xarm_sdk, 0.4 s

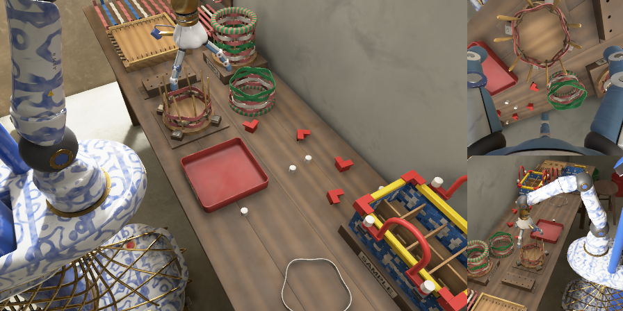R 469 154 190, 3 -1 -100, 88 48 2, 142, tips 0 -96 138, 84 48 137, -83 48 138. Base. Camera 195 -593 757, 29 56 -77, 88 -48 -1
arm.set_servo_cartesian([469.2, 154.3, 189.9, 178.8, 1.1, 118.6])
arm.set_gripper_position(850)
arm.move_thumb(0.0, -95.8, 138.0)
arm.move_index(83.6, 47.8, 137.4)
arm.move_middle(-83.2, 47.9, 137.7)
base.move(0.0, 0.0, 0.0)

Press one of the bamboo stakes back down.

arm.set_servo_cartesian([439.2, 157.0, 189.5, 179.7, 1.0, 114.1])
arm.set_gripper_position(847)
arm.move_thumb(0.0, -96.5, 138.2)
arm.move_index(84.0, 48.0, 137.0)
arm.move_middle(-83.0, 48.5, 138.5)
base.move(-0.2, 0.0, 0.0)
